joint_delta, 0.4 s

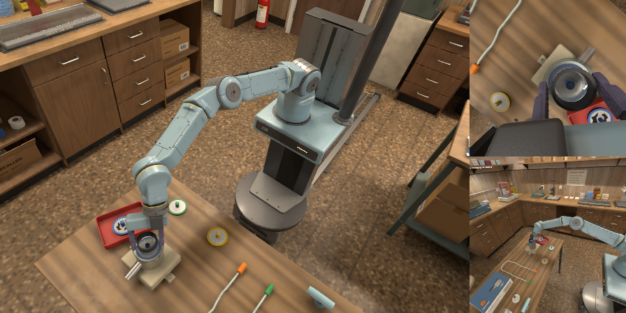R joints 15 74 35 43 -26 58 -70, 829 24 926, 32 38 -87, 78 -62 1, 62. Torso joints 581. Base. Camera 1064 380 1706, -58 -37 -72, -61 79 9

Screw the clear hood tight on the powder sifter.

R483563539345438682293460 T501 B500500500
